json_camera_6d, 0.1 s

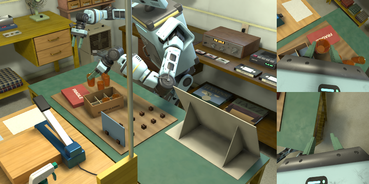R -453 -339 2112, -22 97 8, -90 -23 37, 50. L -264 -94 1633, -70 54 47, 14 -53 83, 45. Base. Camera 966, 0 -85 -53
{"right": {"position": [-0.453, -0.339, 2.112], "rotation": [-0.381, -0.010, -0.924, -0.899, -0.231, 0.373], "gripper": 0.050}, "left": {"position": [-0.264, -0.094, 1.633], "rotation": [-0.703, -0.648, -0.295, 0.141, -0.533, 0.834], "gripper": 0.045}, "base": [0.000, 0.000, 0.000]}

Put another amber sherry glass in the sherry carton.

{"right": {"position": [-0.453, -0.339, 2.112], "rotation": [-0.382, -0.009, -0.924, -0.898, -0.230, 0.374], "gripper": 0.050}, "left": {"position": [-0.260, -0.071, 1.595], "rotation": [-0.692, -0.669, -0.272, 0.185, -0.528, 0.829], "gripper": 0.037}, "base": [0.000, 0.000, 0.000]}
